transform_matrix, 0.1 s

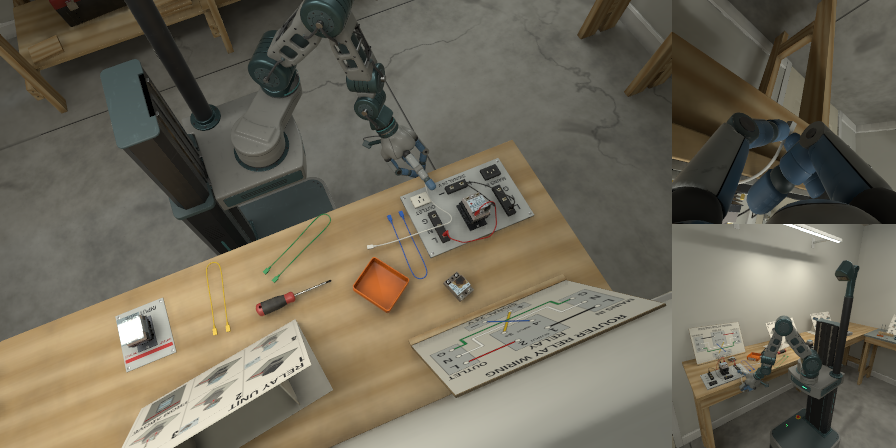R 453 -201 820, 33 -54 -78, 94 16 29, 0, tips 0 -6 156, -23 0 98, 0 13 156, -126 0 136. Base. Camera 77 -739 1996, 8 38 -92, 93 -37 -7
matrix: 0.026 0.944 0.329 0.453 0.827 0.165 -0.538 -0.201 -0.562 0.286 -0.776 0.820; gripper: 0.000; thumb: 0.000 -0.006 0.156; index: -0.023 0.000 0.098; middle: 0.000 0.013 0.156; ring: -0.126 0.000 0.136
base: 0.000 0.000 0.000

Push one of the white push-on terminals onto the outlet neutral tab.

matrix: -0.023 0.942 0.335 0.452 0.820 0.209 -0.533 -0.198 -0.572 0.262 -0.777 0.841; thumb: 0.000 0.011 0.145; index: -0.023 0.000 0.099; middle: 0.000 -0.005 0.145; ring: -0.127 0.000 0.135
